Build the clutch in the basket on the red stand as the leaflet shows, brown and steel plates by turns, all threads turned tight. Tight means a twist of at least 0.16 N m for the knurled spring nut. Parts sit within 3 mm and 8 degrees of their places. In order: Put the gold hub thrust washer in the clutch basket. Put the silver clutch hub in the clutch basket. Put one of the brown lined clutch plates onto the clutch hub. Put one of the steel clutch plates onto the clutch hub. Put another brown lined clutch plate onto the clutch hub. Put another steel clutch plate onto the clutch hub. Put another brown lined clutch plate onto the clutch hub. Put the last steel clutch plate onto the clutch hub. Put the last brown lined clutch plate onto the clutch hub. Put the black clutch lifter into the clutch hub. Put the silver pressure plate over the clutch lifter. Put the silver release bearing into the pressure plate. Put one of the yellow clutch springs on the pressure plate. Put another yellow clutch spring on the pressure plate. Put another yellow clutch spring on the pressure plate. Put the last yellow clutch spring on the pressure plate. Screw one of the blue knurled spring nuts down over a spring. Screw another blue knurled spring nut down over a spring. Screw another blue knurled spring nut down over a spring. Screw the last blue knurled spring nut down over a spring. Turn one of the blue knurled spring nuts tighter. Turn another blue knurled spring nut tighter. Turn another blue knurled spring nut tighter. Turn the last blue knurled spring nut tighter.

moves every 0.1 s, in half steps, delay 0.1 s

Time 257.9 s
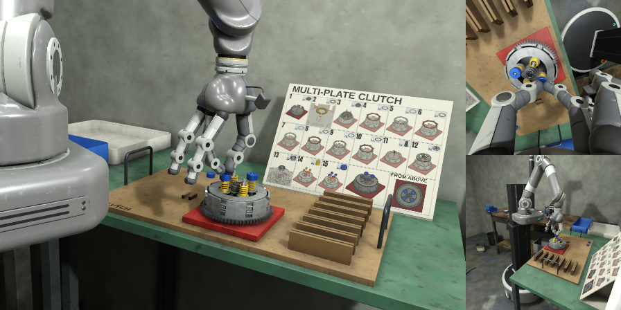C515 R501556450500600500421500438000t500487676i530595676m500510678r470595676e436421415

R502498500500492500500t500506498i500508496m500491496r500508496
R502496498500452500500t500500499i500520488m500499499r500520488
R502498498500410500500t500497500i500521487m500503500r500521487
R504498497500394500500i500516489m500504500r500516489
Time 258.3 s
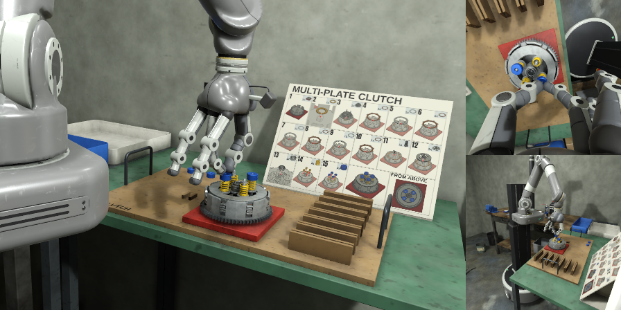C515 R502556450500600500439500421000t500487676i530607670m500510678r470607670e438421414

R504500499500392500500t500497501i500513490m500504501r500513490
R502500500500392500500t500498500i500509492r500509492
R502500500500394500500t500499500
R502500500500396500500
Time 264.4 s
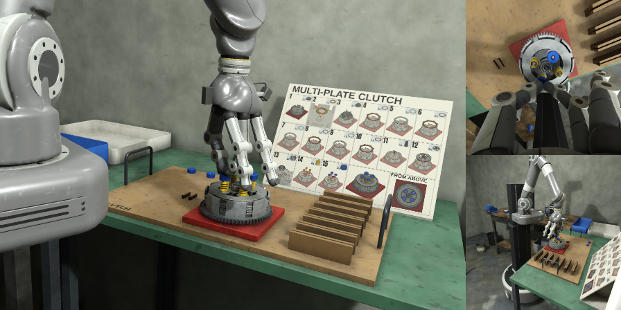C515 R503556450500600500546500411000t500487676i530602674m500510678r470595676e445419408

R498502500500606500500
R498502502500608500500
R498502502500608498500
R498502502500610498500e468510529
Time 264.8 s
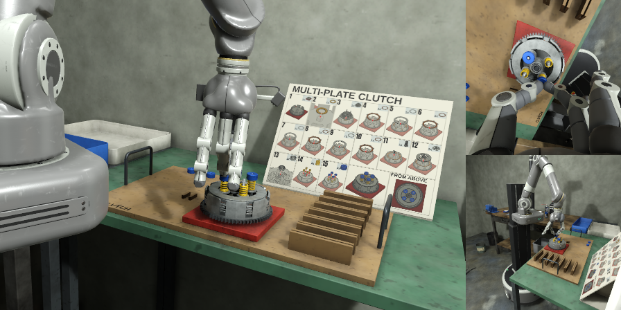C515 R502556450500600500476500403000t500487676i530602674m500510678r470595676e442419410

R498502502500610500500
R500502502500578500500
R500502500500532500500
hold
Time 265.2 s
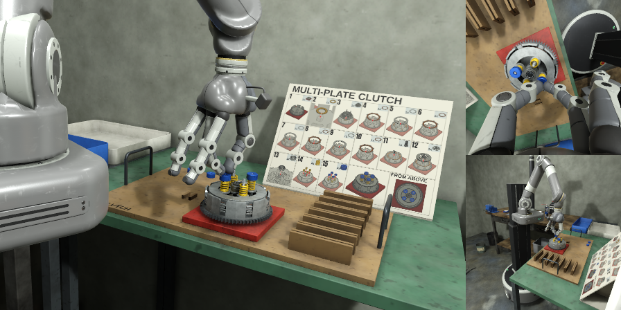C515 R501556450500600500421500438000t500487676i530602674m500509678r470595676e436422416

hold
R502500500t500509496i500509494m500486493r500501499
R502498500500492500500t500505498i500508495m500491496r500510495
R502498498500452500500t500500499i500514490m500499498r500519489
R502498498500410500500t500497500i500521484m500504500r500522487
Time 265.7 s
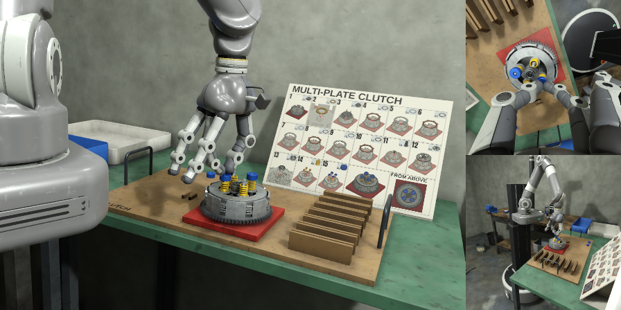C515 R502556450500600500426500433000t500487676i530606672m500510678r470600674e437421414

R504498497500394500500i500517486r500518488
R504500499500392500500t500497500i500513489m500504500r500513490
R502500500500392500500m500502500r500507494
R502500502500394500500t500499500
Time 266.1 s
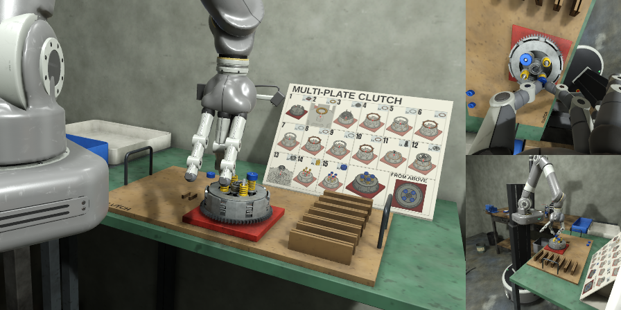C515 R502556450500600500486500401005t500485676i530622659m500513678r470620661e442419410

R504500499500394500500r500502498
R504500501500394500500
R502500502500396500500
R500500502500398500500r500502498
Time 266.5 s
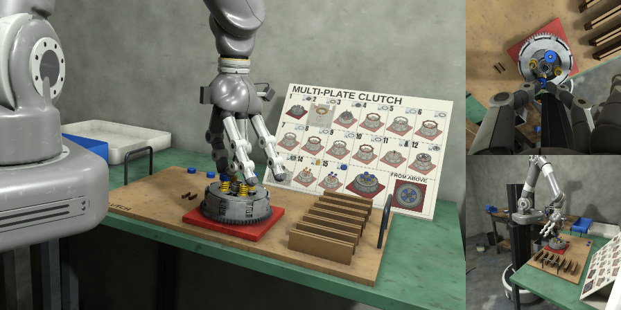C515 R503556450500600500571500429006t500484676i530624657m500513678r470623659e447418406

R500500502500398500500
R501500504500398502500
R501500504498398500500
R500500502500400500500
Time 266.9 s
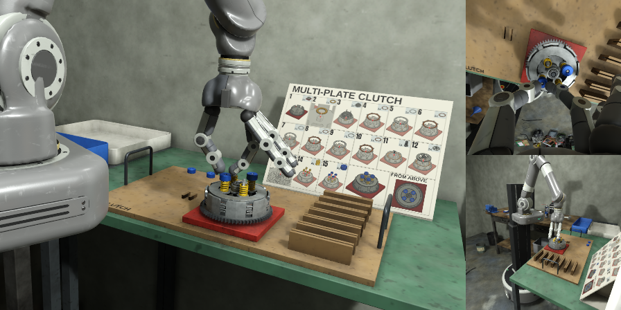C515 R503556451500600500600500500006t500484676i530624657m500513678r470622659e450418404

R498498502500400500500
R498498502500398500500
R498500502500398500500
R498502500500398500500
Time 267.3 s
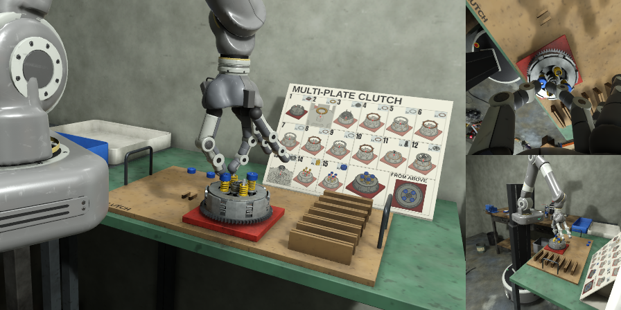C515 R503556451500600500578500563006t500484676i530624657m500513678r470622659e452418402

R498500500498398500500
R498500500498400500500e504500497
R498500500500400500500
R496500499500398502500
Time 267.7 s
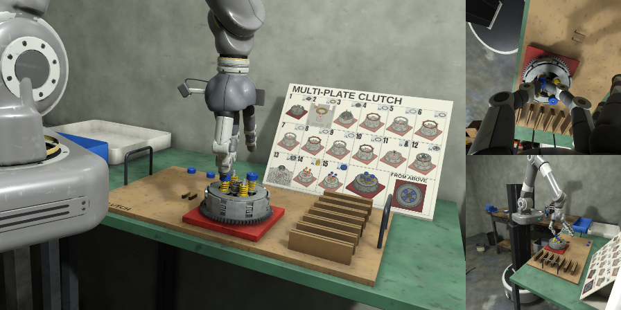C515 R502556452500600500501500600006t500484676i530624657m500513678r470622659e453418400

R498500498500398502500
R498500498500400500500
R498500498500398500500
R498500498500398500500
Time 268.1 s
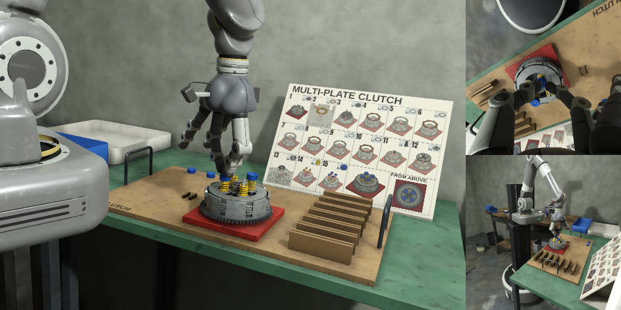C515 R502556451500600500430500571006t500484676i530624657m500513678r470622659e455417398

R500500498500400500500
R499500496500398500500
R499502496500398500500
R500502498500400500500
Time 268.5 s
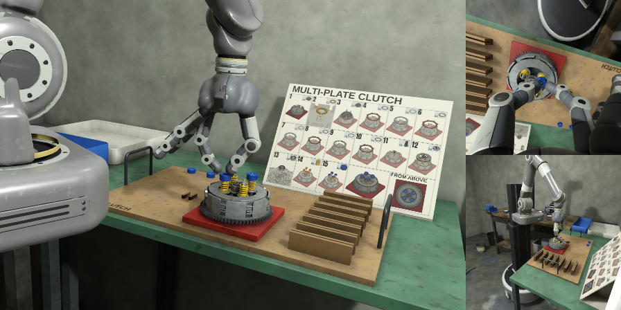C515 R501556451500600500400500501006t500484676i530624657m500513678r470622659e457417396

R500502498500430500500
R500502500500472500500
hold
R500502500
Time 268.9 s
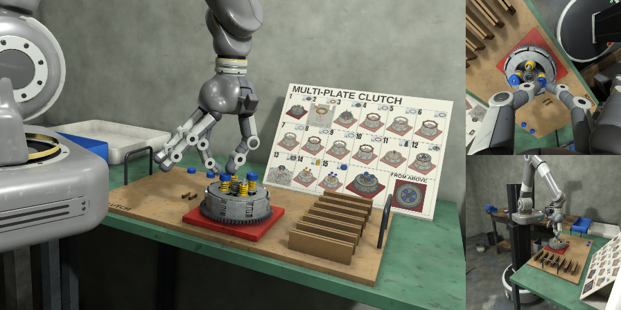C515 R502556450500600500408500461006t500484676i530624657m500513678r470622659e458417396

Rt500501500m500499500r500502498
Rt500504500m500496500
hold
Rt500504500m500496500
Rt500504500m500496500r500503497
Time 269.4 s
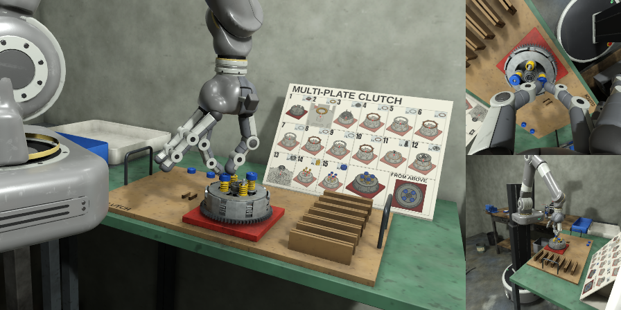C515 R502556451500600500408500461001t500486676i530624657m500511678r470621660e458417396

R498502500500530500500t500505500m500501500
R498502502500574500500t500502499i500499501m500495498r500503498
R498504502500598502500t500505497i500494505m500490495r500499500e490502514
R498504502500604502500t500508496i500493506m500485493r500495504
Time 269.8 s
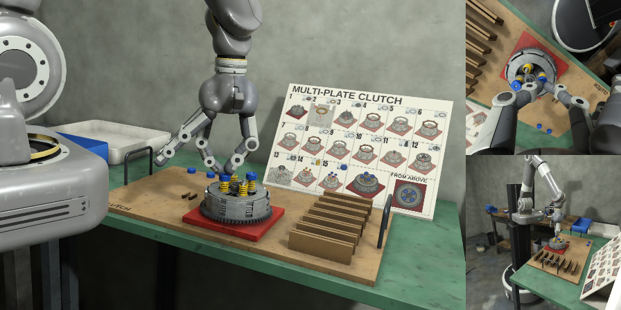C515 R502556451501600500400501495000t500488676i530624657m500510678r470622659e457417396

R500502502500604500500i500492506r500492506
R500502502500604500500i500492506r500492506
R500502502500604500500i500492506r500492506
R500502502500602502500i500492505r500492505
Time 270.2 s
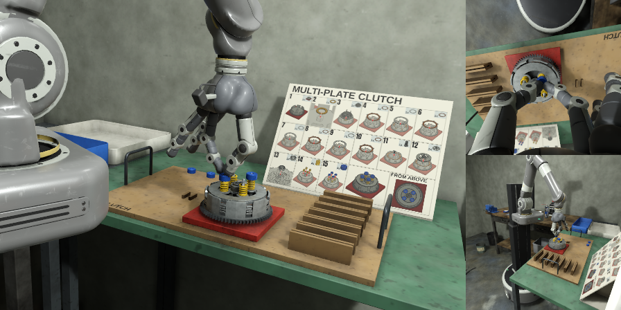C515 R502556452501600500426500567000t500487676i530615665m500510678r470614665e455418398

R502502502500602502500i500492505r500492505
R502502500500604500500i500492505r500492505
R500502500500604500500i500492505r500492505
R500502500500604500500i500492505r500492505
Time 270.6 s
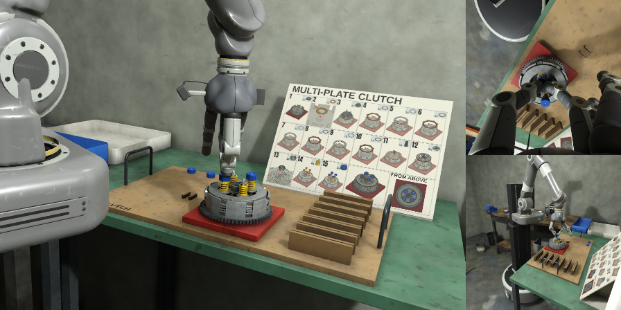C515 R503556452501600500505500600000t500487676i530604672m500510678r470604672e453418401

R500502500500604502500i500492504r500494503
R500502500500604500500
R500502500500602500500
R500502500502602500500i500497501r500498501
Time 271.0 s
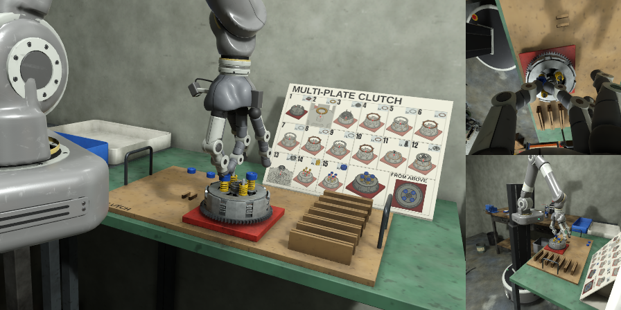C515 R503556451500600499567500574000t500487676i530597675m500510678r470598675e452418402

R500502498502604500500
R500502498500604500500e484502517
R500502500500602500500
R498502500500604500500
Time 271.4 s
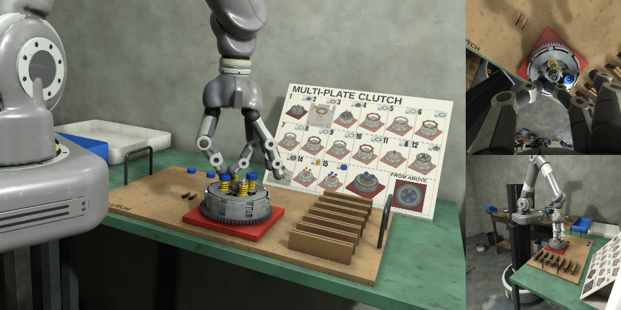C515 R503556451500600499600500496000t500487676i530594676m500510678r470596676e449418405

R500504498502606500500
R498504500502606500500
R498502500500608500500
R498502500500608500500
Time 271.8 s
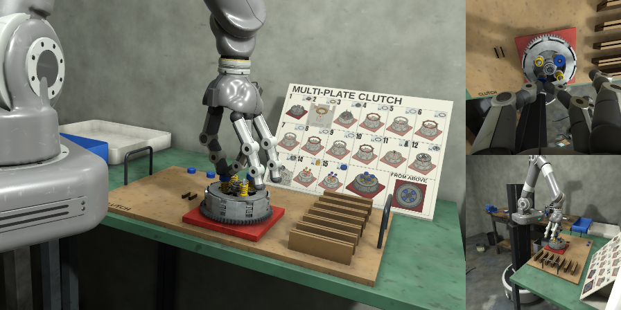C515 R503556450500600500566500425000t500487676i530594676m500510678r470596676e446419407

R498502500500608500500
R498502500500608500500
R498502502500610500500
R498502502500612498500
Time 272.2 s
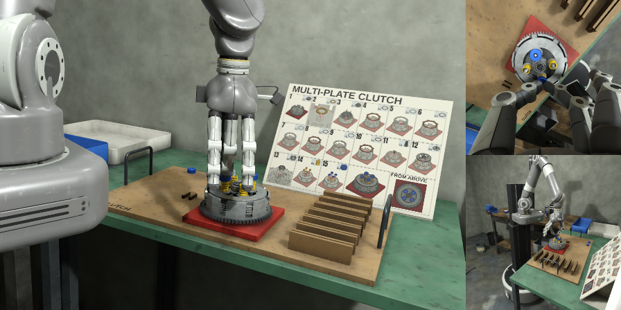C515 R502556450500600500501500400000t500487676i530594676m500510678r470596676e443419409

R498502502500612498500e467512532
R498502502500614500500
R500502502500584500500
R502502500500538500500
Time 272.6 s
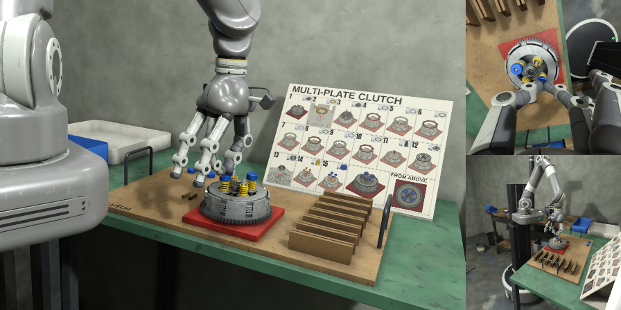C515 R501556450500600500427500432000t500487676i530594676m500510678r470596676e436421415

hold
hold
Rt500508496i500501500
R502500498t500504498i500509496m500492496r500508495
Rt500498499i500520489m500501499r500517490
